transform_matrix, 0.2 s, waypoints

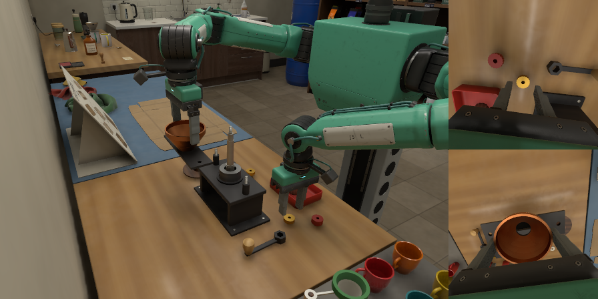R 699 -42 236, -1 1 -100, -8 -100 -1, 101. L 514 164 53, 0 0 -100, 99 -13 0, 42. Base. Camera 1009 592 568, -49 -73 -48, -83 55 1
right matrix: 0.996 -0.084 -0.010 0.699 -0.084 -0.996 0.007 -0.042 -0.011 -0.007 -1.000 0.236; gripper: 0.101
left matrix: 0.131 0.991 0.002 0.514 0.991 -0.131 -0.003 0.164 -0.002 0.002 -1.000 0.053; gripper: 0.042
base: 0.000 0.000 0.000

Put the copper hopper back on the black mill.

right matrix: 0.996 -0.083 -0.010 0.672 -0.083 -0.996 0.009 -0.025 -0.011 -0.008 -1.000 0.296; gripper: 0.091
left matrix: 0.133 0.991 0.004 0.512 0.991 -0.133 -0.004 0.164 -0.004 0.005 -1.000 0.046
